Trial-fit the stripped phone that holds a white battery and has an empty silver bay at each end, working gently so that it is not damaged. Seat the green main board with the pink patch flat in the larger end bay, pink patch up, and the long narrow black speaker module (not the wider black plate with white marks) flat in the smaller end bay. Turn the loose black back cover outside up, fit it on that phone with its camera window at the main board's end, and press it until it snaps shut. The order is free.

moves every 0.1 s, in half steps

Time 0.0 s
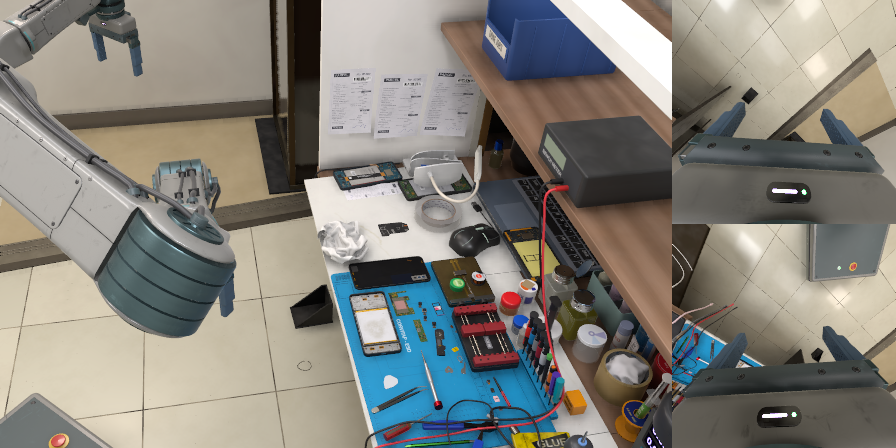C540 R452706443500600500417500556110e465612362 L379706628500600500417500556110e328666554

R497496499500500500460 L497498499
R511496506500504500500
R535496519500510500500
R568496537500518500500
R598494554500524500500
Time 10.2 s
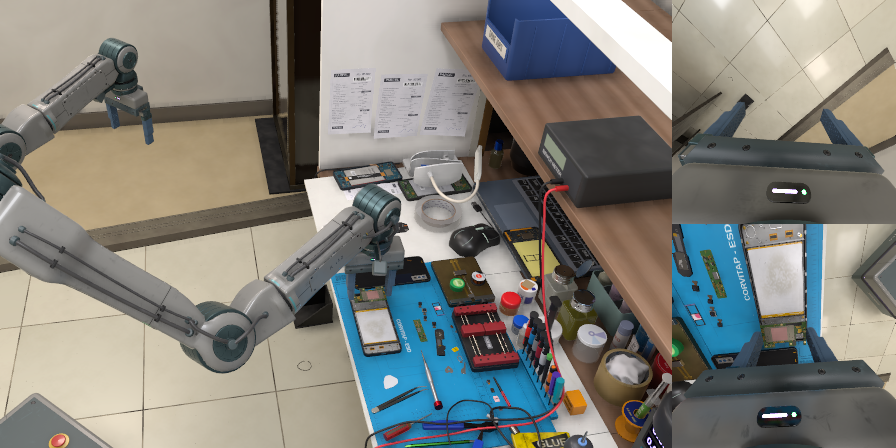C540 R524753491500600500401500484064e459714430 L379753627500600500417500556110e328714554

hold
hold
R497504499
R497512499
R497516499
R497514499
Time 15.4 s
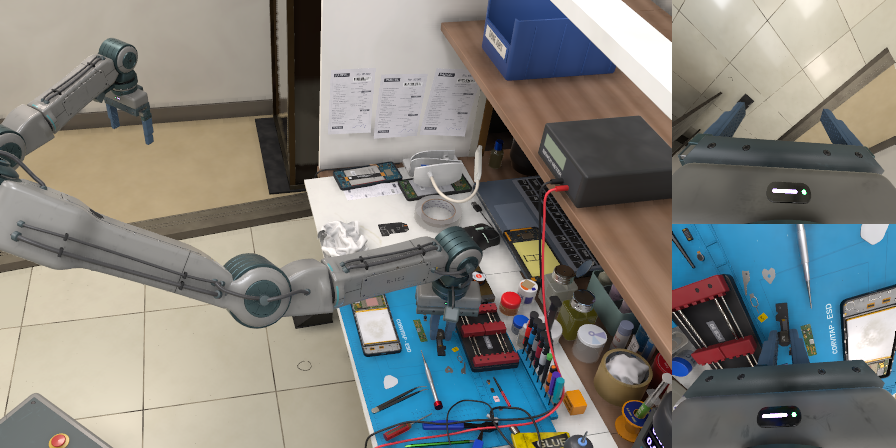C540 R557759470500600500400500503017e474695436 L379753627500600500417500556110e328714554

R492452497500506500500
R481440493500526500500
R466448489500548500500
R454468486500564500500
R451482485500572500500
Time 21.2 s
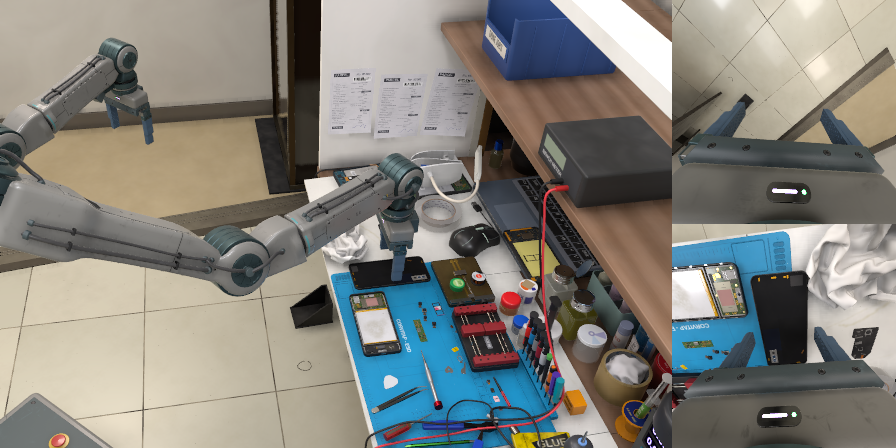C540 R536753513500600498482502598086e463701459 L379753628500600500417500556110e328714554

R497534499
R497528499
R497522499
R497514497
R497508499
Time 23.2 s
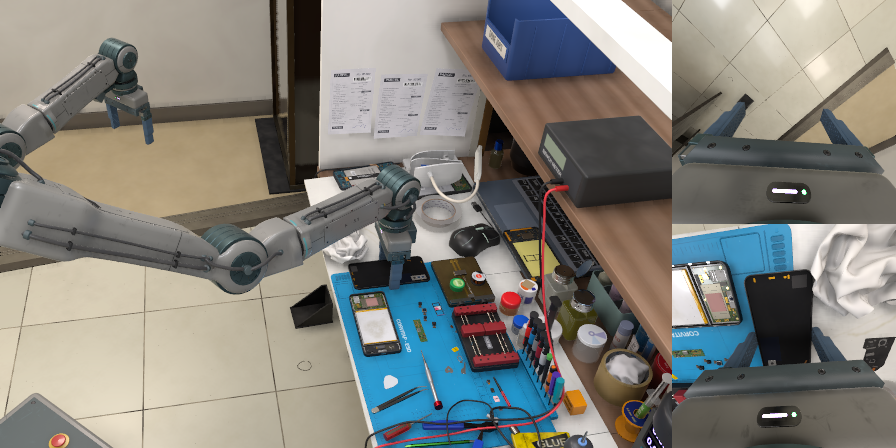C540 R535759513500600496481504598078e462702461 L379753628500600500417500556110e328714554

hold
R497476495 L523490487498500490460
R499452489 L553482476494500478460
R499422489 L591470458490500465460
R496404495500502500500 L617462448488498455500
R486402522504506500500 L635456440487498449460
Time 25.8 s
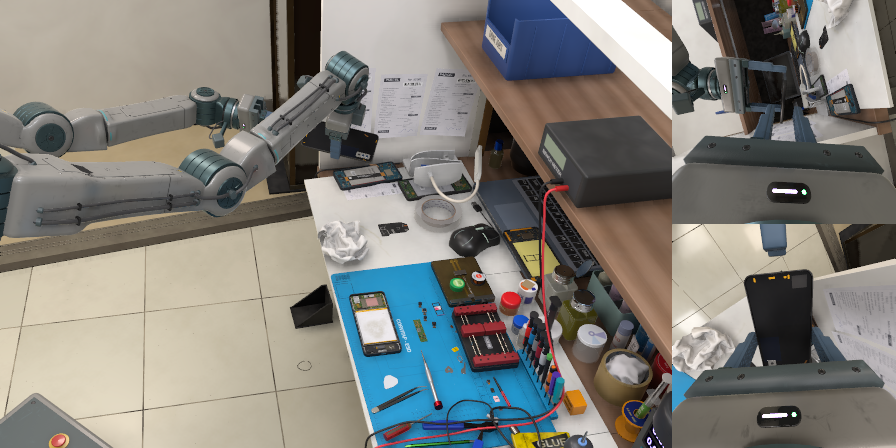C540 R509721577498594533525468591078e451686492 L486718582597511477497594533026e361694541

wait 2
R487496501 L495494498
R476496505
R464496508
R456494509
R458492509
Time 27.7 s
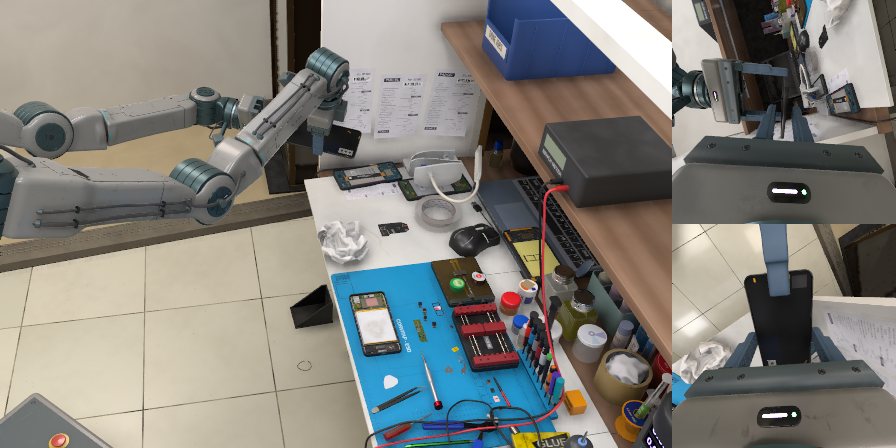C540 R500720579498594533525468591078e446692492 L486718583597511477497594534022e361694541

hold
L496494495500500500496
L495496498
L495496498500500500496
hold
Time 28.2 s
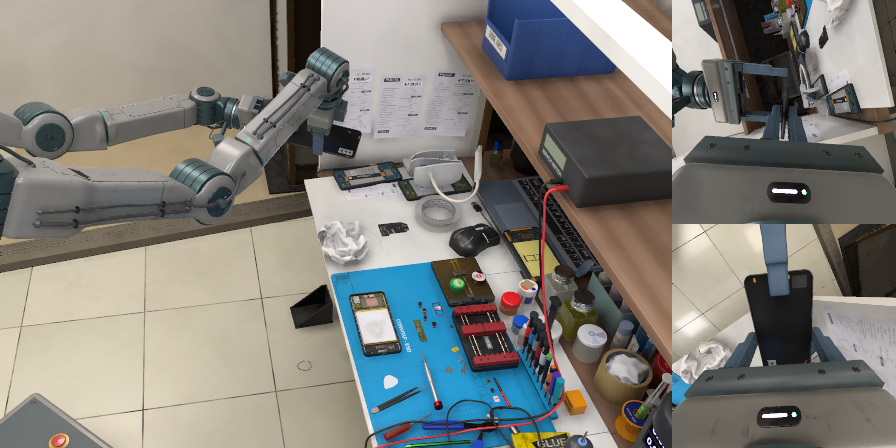C540 R500720579498594533525468591078e446692492 L486718582597511477497594534010e361694541

L495496498500500500497
hold
L495494498499500498497
hold
hold
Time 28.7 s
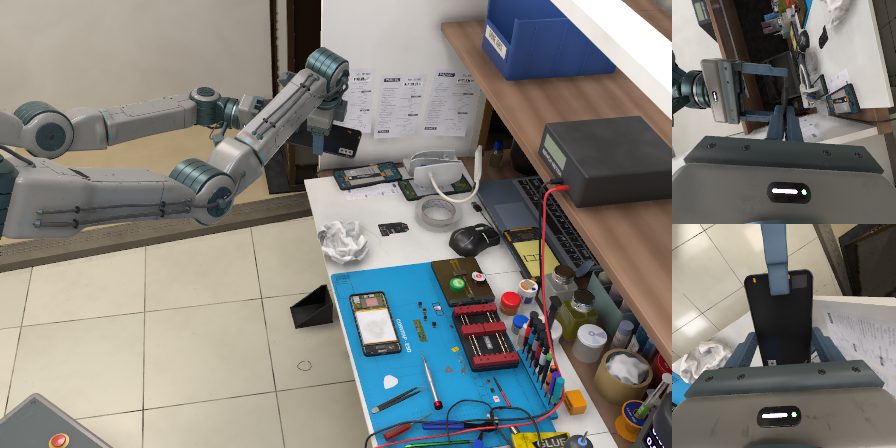C540 R500720579498594533525468591078e446692492 L486718583597511477497594534003e361694541

R497496499499500503500
hold
L494494496500500500506
hold
hold
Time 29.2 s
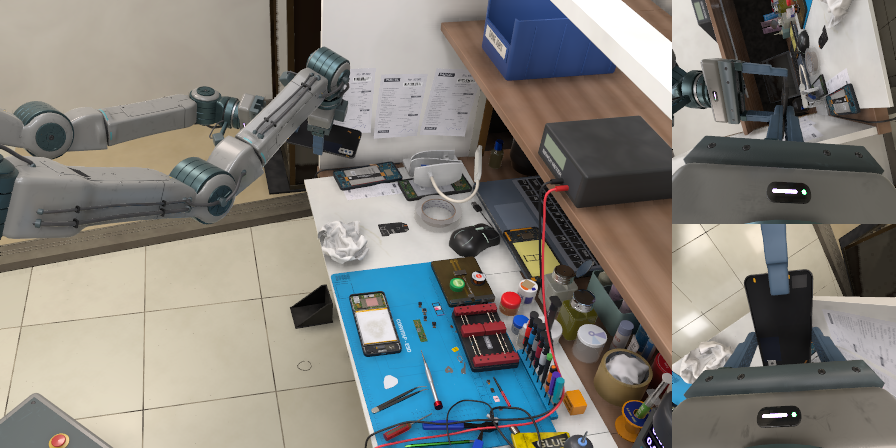C540 R500720579497594533525469592078e446691493 L486717583597511477497594533003e361694541

hold
hold
hold
R497496499500500500522
hold
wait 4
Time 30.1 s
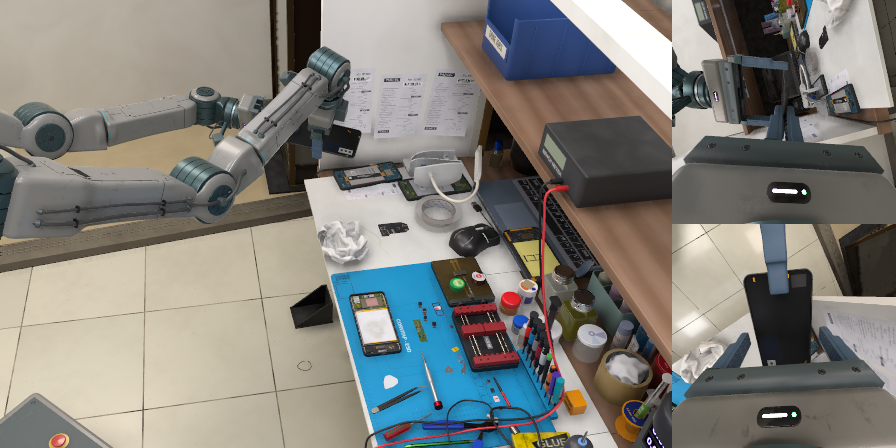C540 R500720579497594533525469592100e446691493 L486717582597511477497594534004e361694541

L495496498489498501500
L495496498468496506500
L495496498439494515500
L495494498409490522500
L495494498387488528500
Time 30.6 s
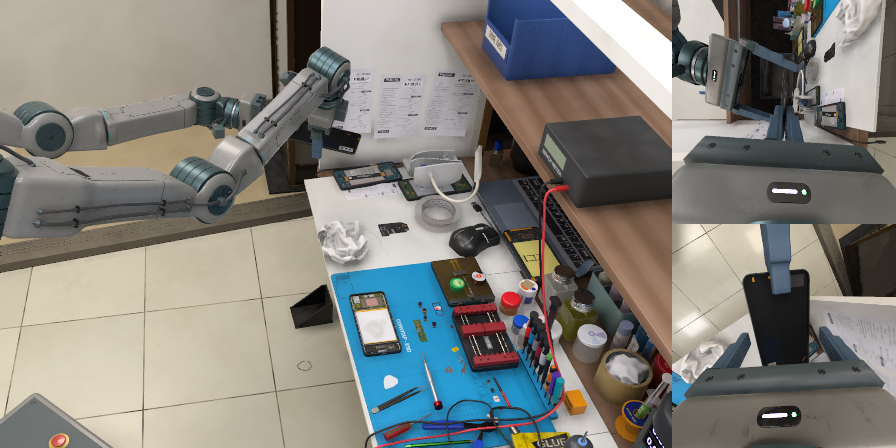C540 R500720579497594533525469592100e446691493 L486718583597511477488599497004e361694541

L495494498375486529500
L496494495369486532500
L495494498367484533500
L495494498367484533500
L495496498367484531500
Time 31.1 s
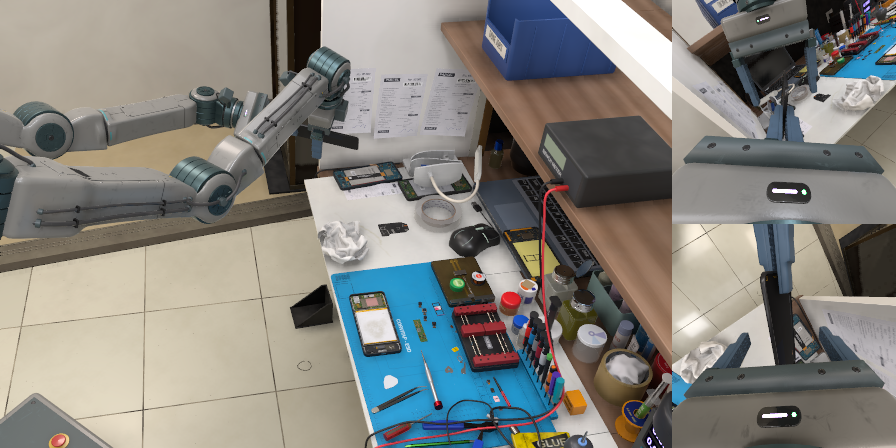C540 R500720579497594533525469592100e446691493 L486717583597511477475560424004e361694541

L494496496367484531500
L494496496367486531500
L494496496367486533500
L497496497367486533500
L495494498367484533500
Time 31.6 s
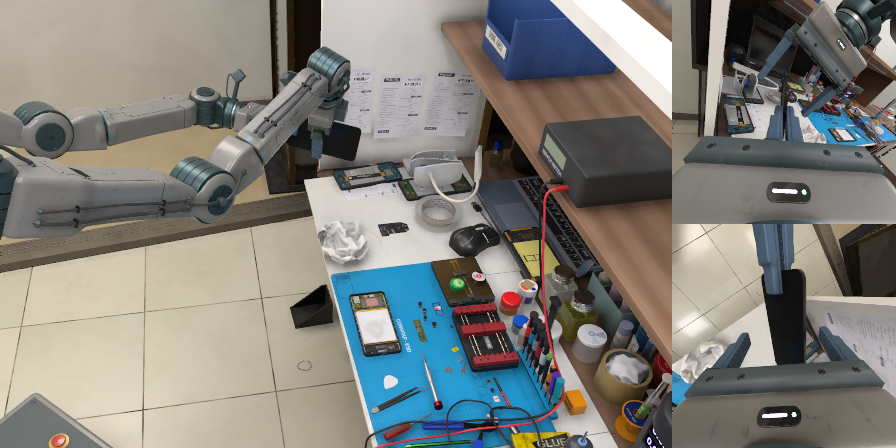C540 R500720579497594533525469592100e446691493 L486718582597511477481467407004e361694541

L495494498367484533500
L495494498379486529500
L497496497398488523500
L495496498428492516500
L495496498460496510500
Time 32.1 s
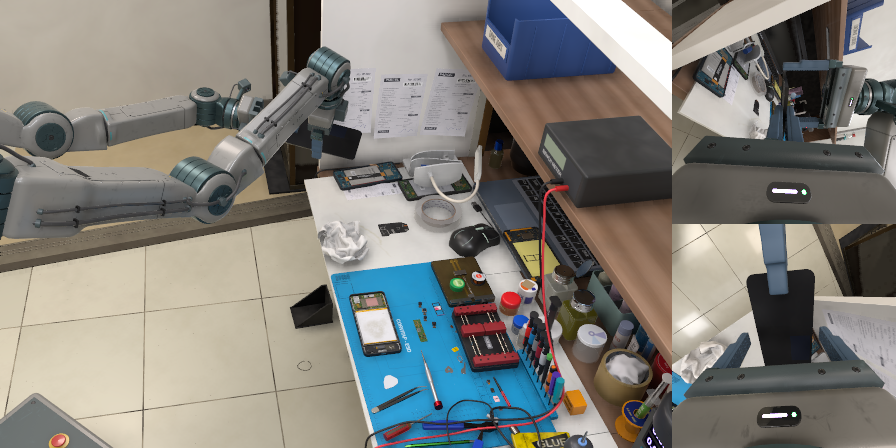C540 R500720579497594533525469592100e446691493 L486718583597511477500409459004e361694541

L495494498482498504500
hold
hold
hold
R496498500
R495500503503502501474
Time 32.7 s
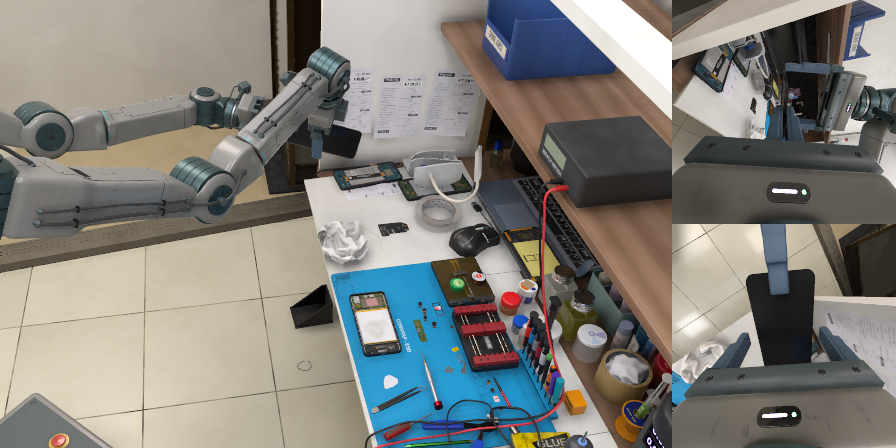C540 R500720579497594533525469592100e446691493 L486718583597511477502406467004e361694541

hold
R496498502
hold
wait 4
L494494496500500500518
hold
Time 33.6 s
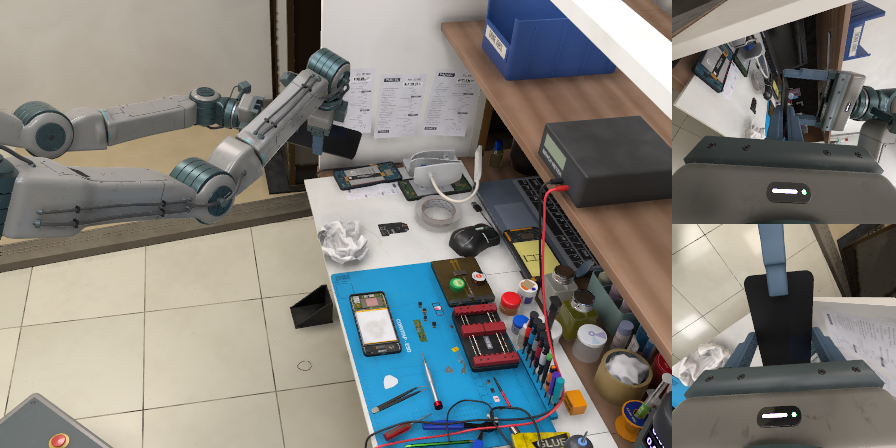C540 R500720580496594534526468591078e446691493 L486718583597511477503406467004e361694541

R497496499500500500500
hold
hold
hold
hold
L495496498
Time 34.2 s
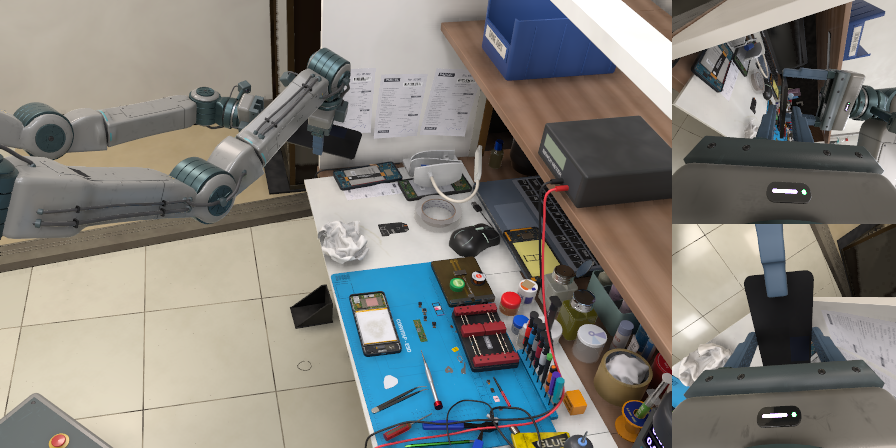C540 R500720580496594534526468591078e446691493 L486717582597511477503406467022e361695540

R507498492500496500500 L477494502502500499500
R528504478499492498500 L448490511505500497500
R540512448498476496500 L410488520515502495500
R539520414496456491500 L380482527530504493500
R534528383494436487500 L373482526536504492500
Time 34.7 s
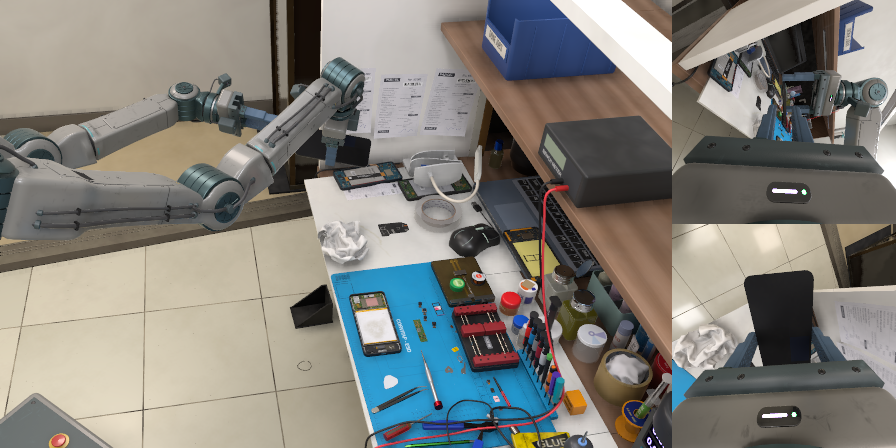C540 R505722573494594533515469594078e450692489 L474716586597511477501409460022e354707536

R528530370493426485500 L387484522536504492500
R524530366491422486500 L419488515527504492500
R523532364491422486500 L455492508
R523534364491422486500 L479496503507502497500
R525534363491422486500
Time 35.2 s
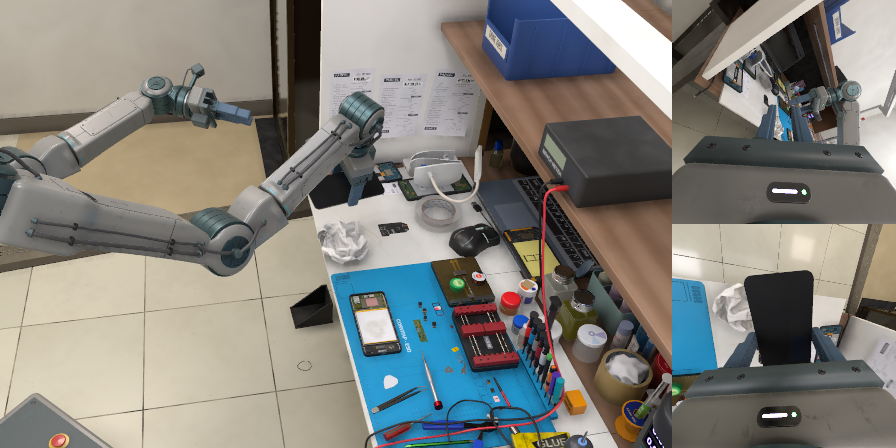C540 R512730543489597522456475586078e456702471 L459715589597511477496417444022e345716534

R525532363491420486500 L496496500
R525530363492420484500
R525530363492420484500
R525532363492422484500
R527532364491422486500
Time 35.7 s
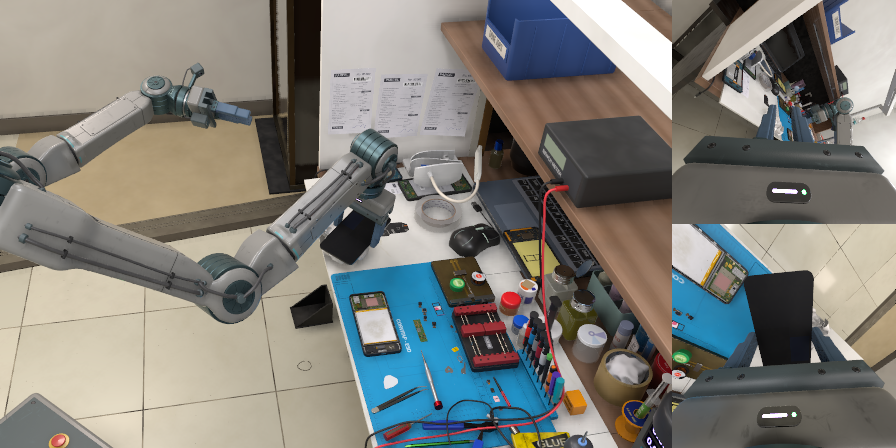C540 R518738515491599511414487549078e460709451 L459714589597511477496417444022e345717534

R527534364491422486500
R527536364491420486500
R527540364492420484500
R524540376493428485500
R521534398494440487500 L497496499
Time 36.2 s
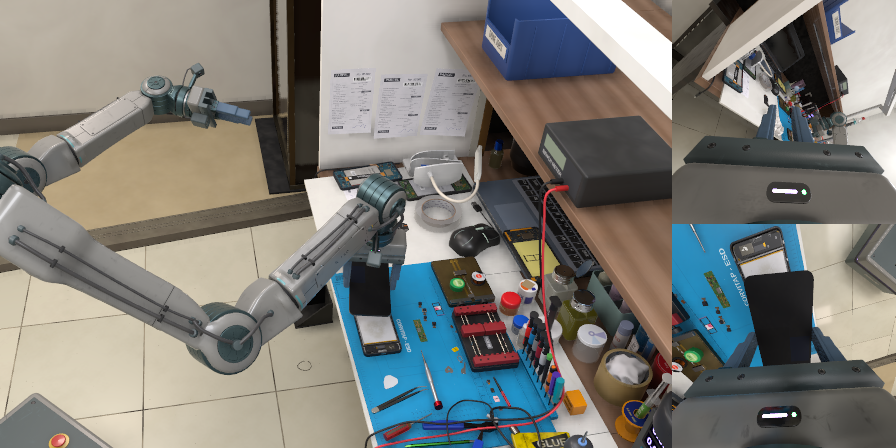C540 R524745490497600503400497502078e462712427 L459714589597511477496417444022e345716534

R514522430494458492500
R507510462496476495500
hold
hold
hold
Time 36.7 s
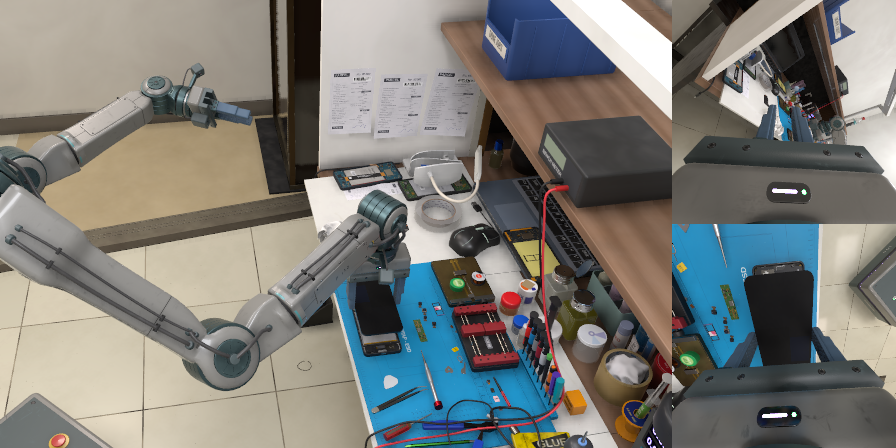C540 R526749481500600500402500483078e462711419 L459714589597511477496417444022e345716534

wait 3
R497496499 L496496500
L493494499
hold
hold
L497496499
hold
hold
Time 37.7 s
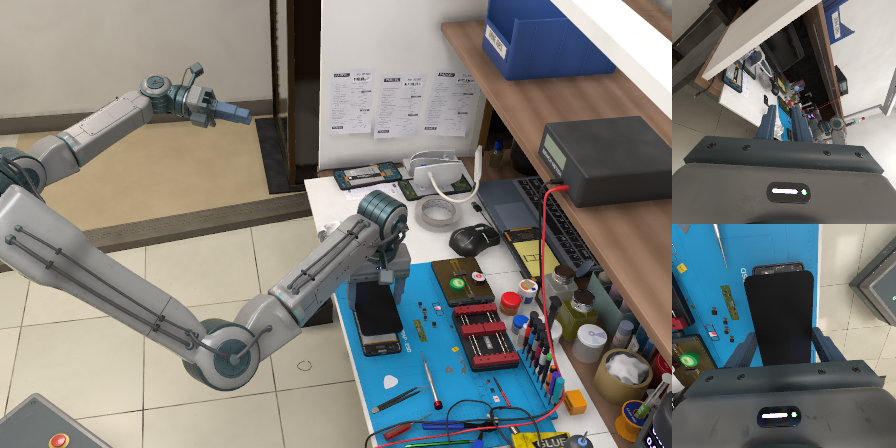C540 R526749481500600500402500483078e462711419 L458714589597511477496417444022e344717534

R499508494
R500520487
R502532479
R501534478
R501530484502500499500
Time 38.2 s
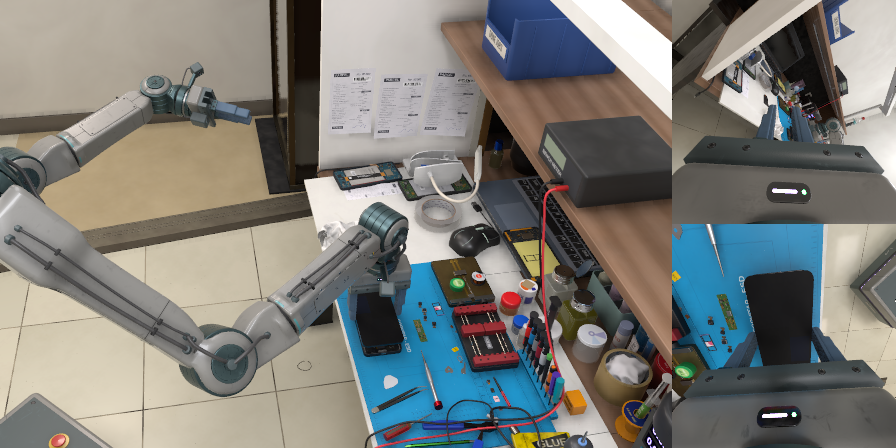C540 R526754478500600500402500483078e461712417 L458714588597511477496417444022e344717534

R498524490
R498514496
hold
hold
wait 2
R497500499
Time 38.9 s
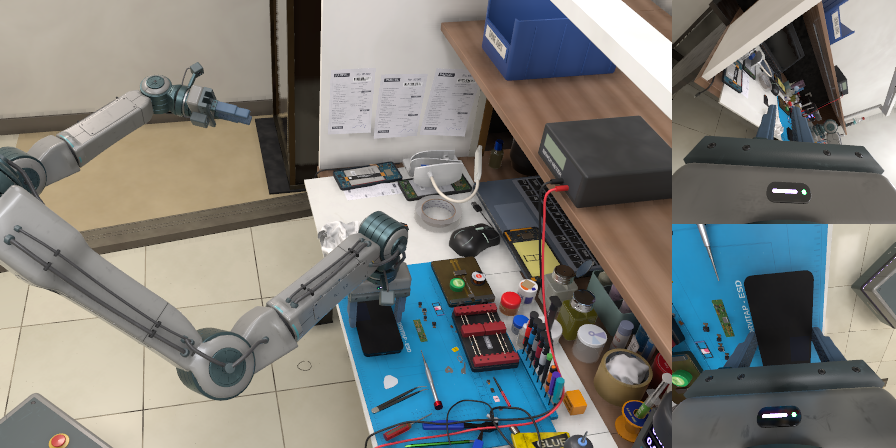C540 R527757477500600500402500483078e460713415 L458714589597511477496417444022e344717534

R497502499
R497504499
R497504499
hold
R497504499
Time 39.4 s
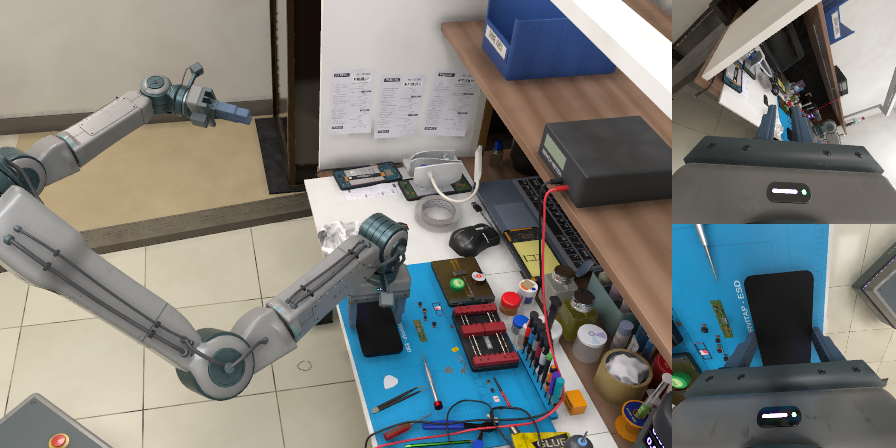C540 R526758477500600501402500483078e460713416 L458714588597511477496417444022e344717534

hold
hold
R498498501
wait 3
R497496499
hold
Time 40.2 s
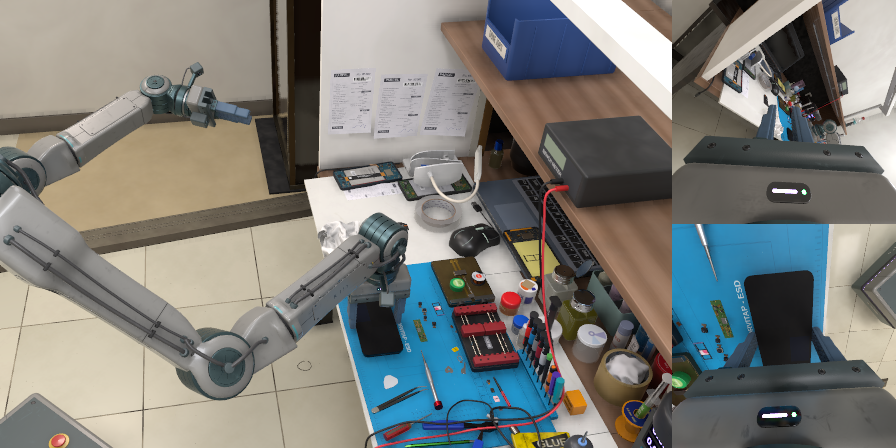C540 R526758477500600500402500483078e460713416 L458714588597511477496417444022e344717534

hold
hold
R497496499500500500510
R498496501500500500507
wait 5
R497494499
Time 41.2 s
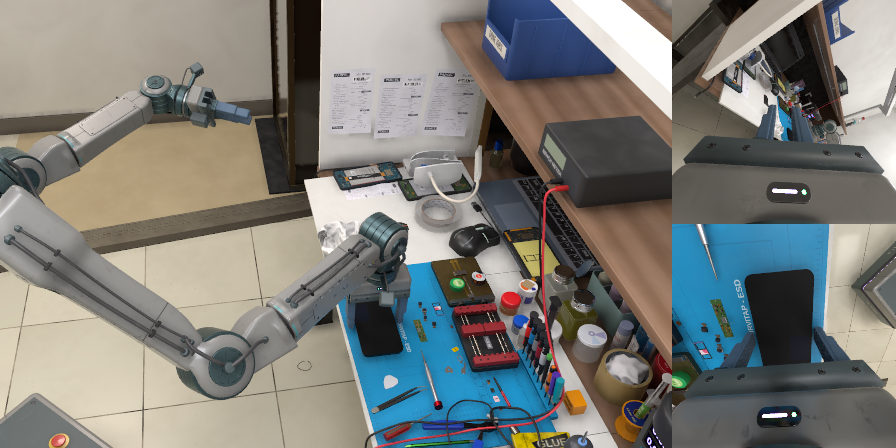C540 R527758478500600500402500483085e460713416 L458714589597511477496417444022e344717534

R497488499
R497484499
R497482499
R497484499
hold
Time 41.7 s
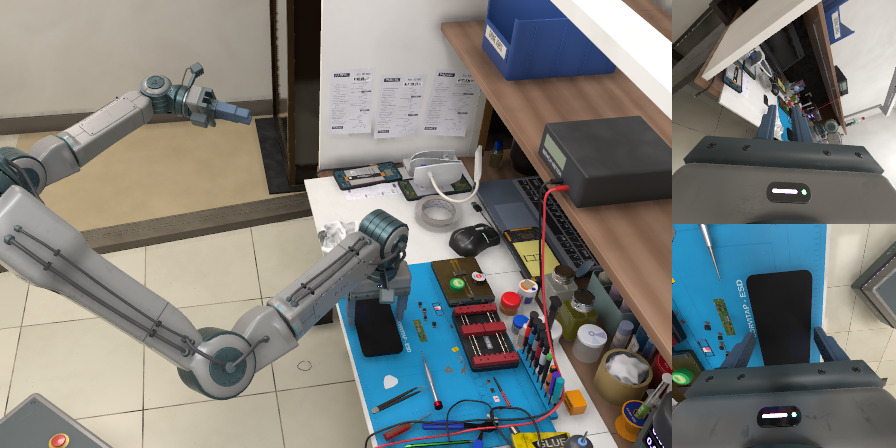C540 R526756477500600500402500483085e461712415 L458714589597511477496417444022e344717534

hold
R497496499500500500469
hold
hold
hold
hold
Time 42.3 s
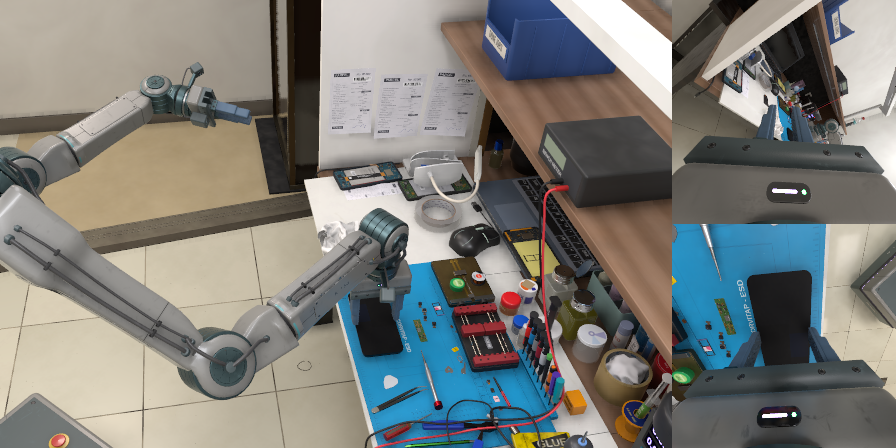C540 R526756477500600500402500483058e461712415 L458714588597511477496417444022e344717534

hold
hold
R497500499
R497504499
R497506499
R497506499
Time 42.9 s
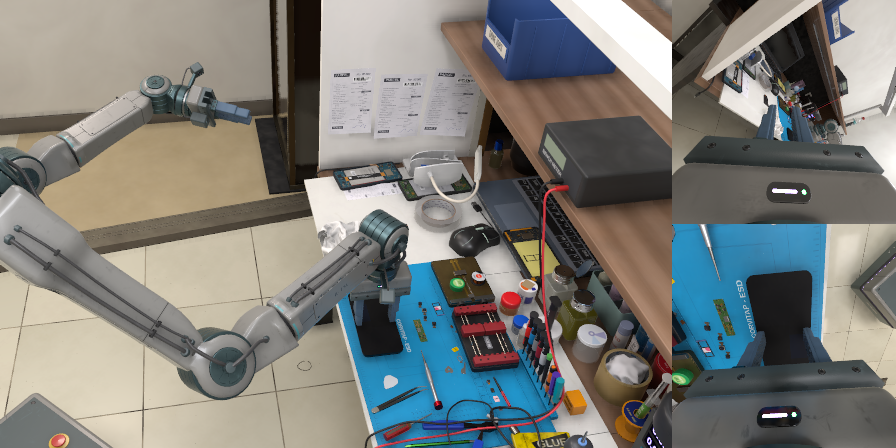C540 R526756477500600500402500483054e461712415 L458714589597511477496417444022e344717534

R497506499
R497508499
R497510499
R497512499
R497516499
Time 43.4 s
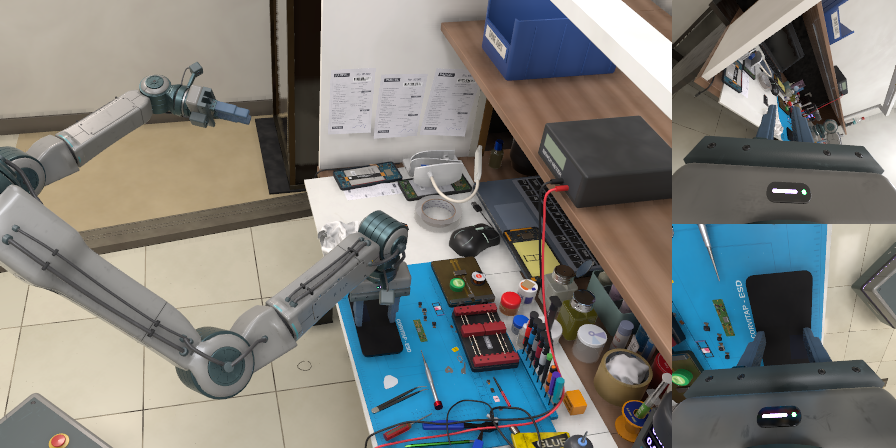C540 R526757477500600500402500483054e461713416 L458714588597511477496417444022e344717534

R497518499
R497520499
R497524499
hold
R497524499
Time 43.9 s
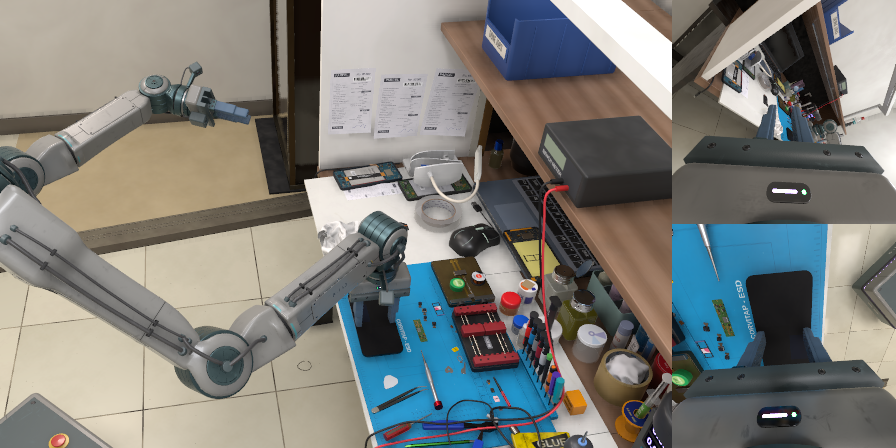C540 R526757477501600500402501483054e460713416 L458714588597511477496417444022e345716534

hold
hold
R497506499
R498486501500500500536
R497456503
R495424509
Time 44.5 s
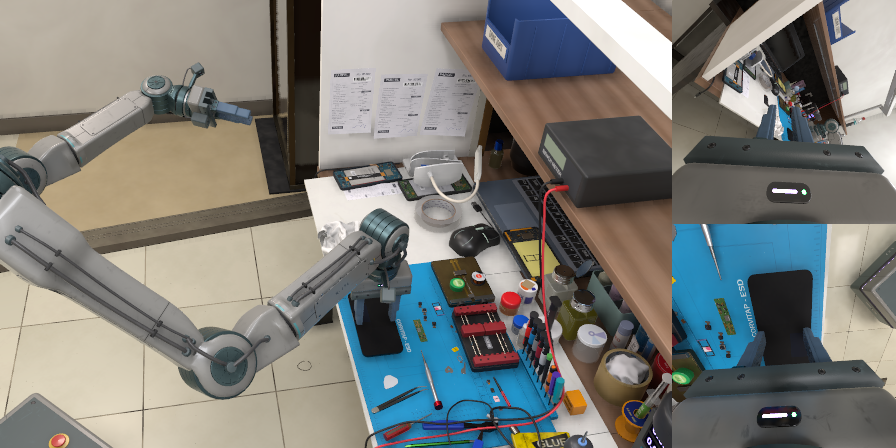C540 R527756478500600500402500483054e461712416 L459714589597511477496417444022e345717534

R492400512
R491398515
R493414514
R497434512
R497460508
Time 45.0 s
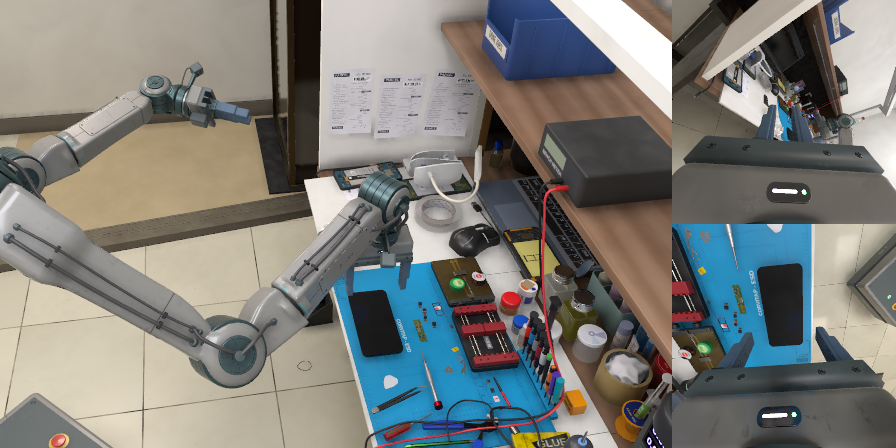C540 R526737481500600500402500483090e465708417 L458714589597511477496417444022e344717534

hold
hold
R496494500
hold
hold
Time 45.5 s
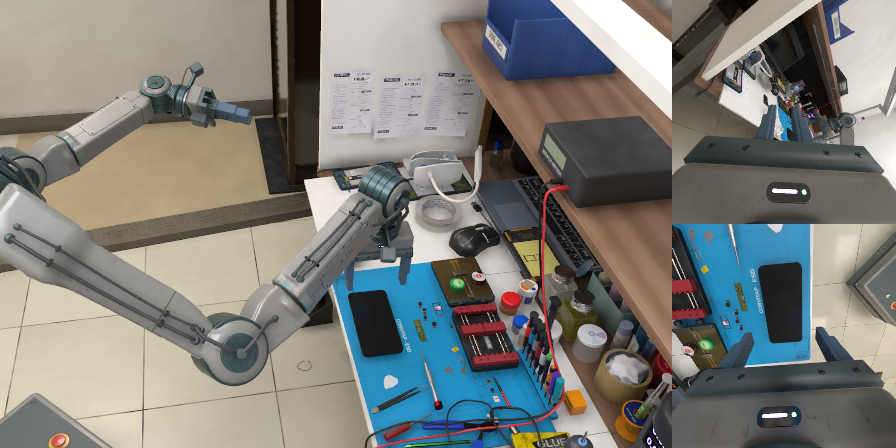C540 R526735481500600500402500483090e466707418 L458714588597511477496417444022e344717534

hold
hold
hold
hold
hold
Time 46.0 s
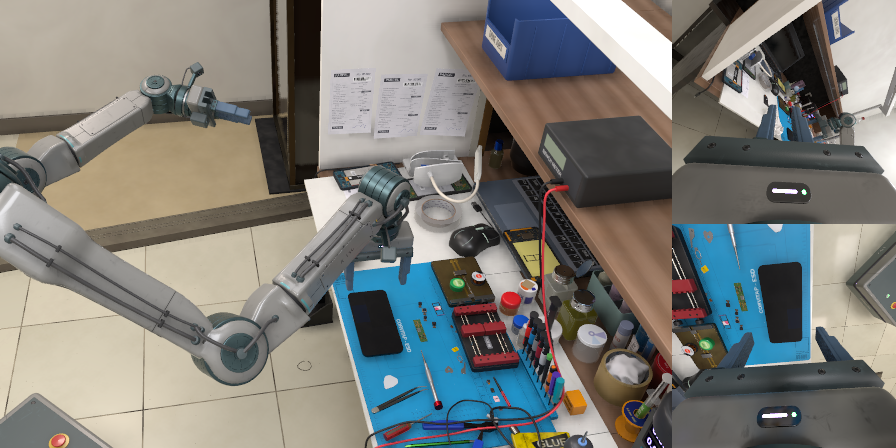C540 R526736481500600500402500483090e466707418 L458714588597511477496417444022e344717534

done
